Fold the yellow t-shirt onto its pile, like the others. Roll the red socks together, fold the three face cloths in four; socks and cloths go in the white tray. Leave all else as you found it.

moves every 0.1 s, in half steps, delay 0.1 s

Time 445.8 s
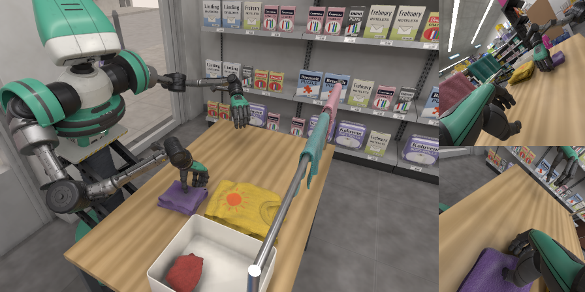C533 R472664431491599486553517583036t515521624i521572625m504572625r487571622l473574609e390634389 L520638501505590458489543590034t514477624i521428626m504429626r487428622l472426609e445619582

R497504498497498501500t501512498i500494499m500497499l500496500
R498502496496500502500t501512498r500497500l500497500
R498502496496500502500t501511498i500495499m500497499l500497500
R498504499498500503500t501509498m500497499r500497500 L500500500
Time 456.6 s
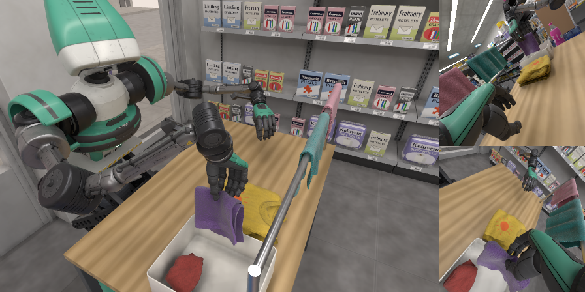C533 R499611363489597479545524586008t516537623i521560625m504560625r487556622l472557609e423594352 L542638477505590458490543590034t514477624i521428626m504429626r487428622l472426609e467619558

R503498469
R503498462
R503500459
R502500456
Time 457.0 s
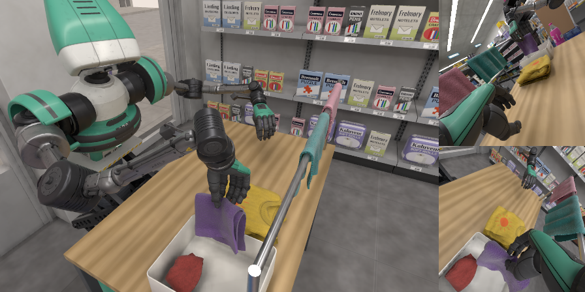C533 R500610357489597479545524586008t516537623i521560625m504560625r487556622l472558609e423593352 L542638477505590458490543590034t514477624i521428626m504429626r487428622l472426609e467619558

R503500454
R502500456
R501500462
R498502466
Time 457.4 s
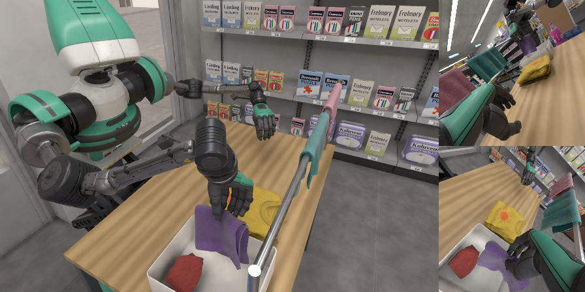C533 R500611348489597479546524586008t516537623i521560625m504560625r487556622l472558609e424590353 L542638477505590458490543590034t514477624i521428626m504429626r487428622l472426609e467619558

R498506470
R498510470
R498514470
R497516472
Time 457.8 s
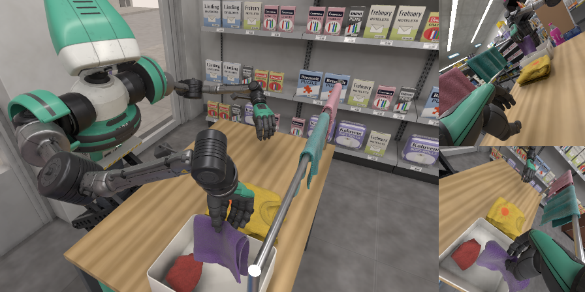C533 R500612341489597479545524586008t516537623i521560625m504560625r487556622l472558609e424588353 L542638477505590458490543590034t514477624i521428626m504429626r487428622l472426609e467619558

R496518473
R494520477
R494522480
R494524484
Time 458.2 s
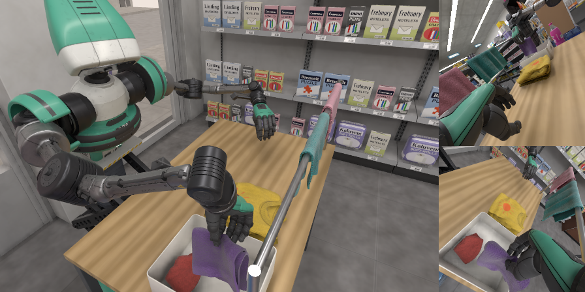C533 R499617336489597479545524586008t516537623i521560625m504560625r487556622l472557609e424588353 L542638477505590458490543590034t514477624i521428626m504429626r487428622l472426609e467619558

R494526487
R496528488
R496528488
R497522491
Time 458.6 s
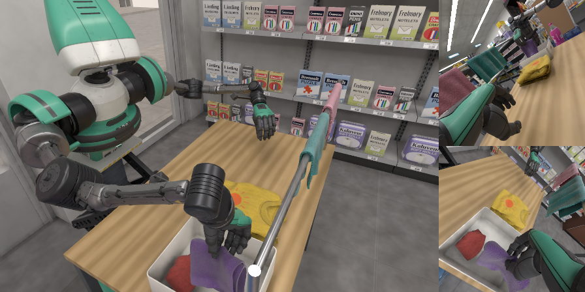C533 R498622333489597479545524586008t516537623i521560625m504560625r487556622l472557609e423591352 L542638477505590458490543590034t514477624i521428626m504429626r487428622l472426609e467619558

R496516495
R497508498
hold
hold
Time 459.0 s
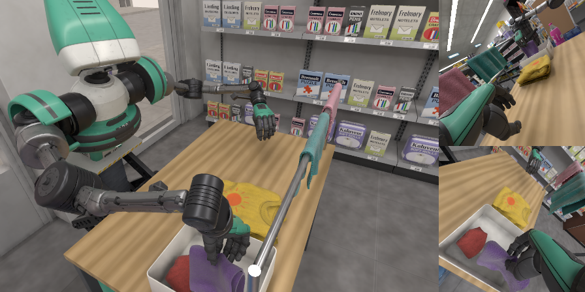C533 R497625332489597479545524586008t516537623i521560625m504560625r487556622l472557609e422593351 L542638477505590458490543590034t514477624i521428626m504429626r487428622l472426609e467619558

hold
hold
hold
hold
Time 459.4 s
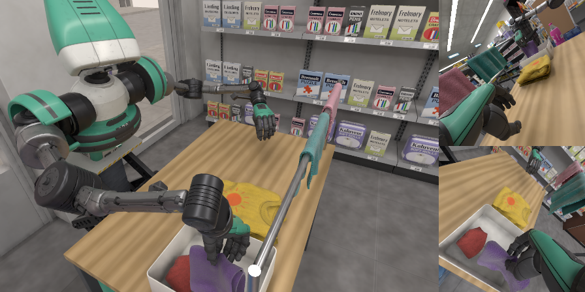C533 R497625332489597479545524586008t516537623i521560625m504560625r487556622l472557609e422593351 L542638477505590458490543590034t514477624i521428626m504429626r487428622l472426609e467619558

hold
hold
hold
hold
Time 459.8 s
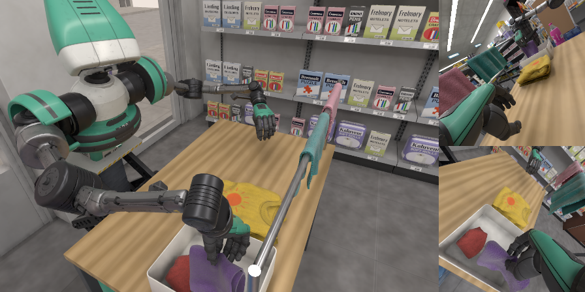C533 R497625332489597479545524586008t516537623i521560625m504560625r487556622l472558609e422593351 L542638477505590458490543590034t514477624i521428626m504429626r487428622l472426609e467619558

hold
hold
hold
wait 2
R502504501
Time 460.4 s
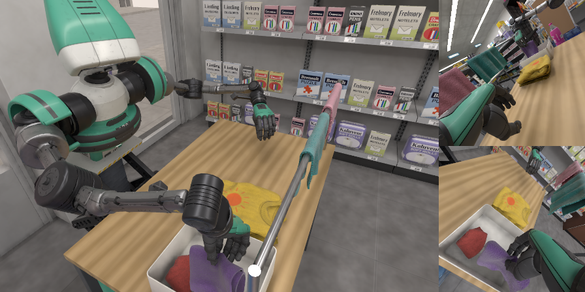C533 R497625332489597479545524586008t516537623i521560625m504560625r487556622l472558609e422593351 L542638477505590458490543590034t514477624i521428626m504429626r487428622l472426609e467619558

R502510501
R501520503
R501524503
R502526504
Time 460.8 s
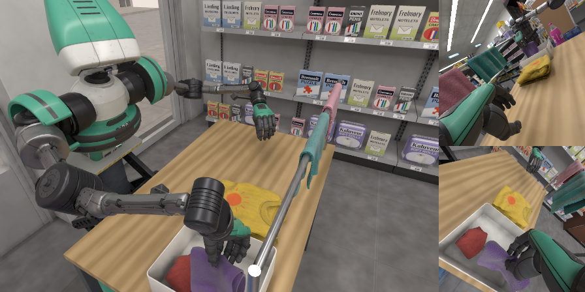C533 R498628333488597479545524586008t516537623i521560625m504560625r487556622l472558609e422594351 L542638477505590458490543590034t514477624i521428626m504429626r487428622l472426609e467619558

R503522502
R499518497
R495514492
R493510486
